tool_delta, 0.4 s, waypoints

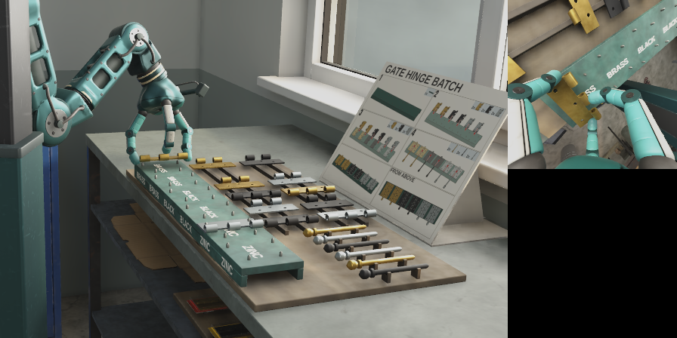R -161 398 1554, 18 88 -43, -63 -24 -74, 69, tips 0 -61 152, 2 1 139, -56 32 152. Base. Camera 476, 1 26 96, 100 -5 0

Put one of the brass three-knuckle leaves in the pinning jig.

R497497504501500498485t500541492i500500499m556475484 B500500500
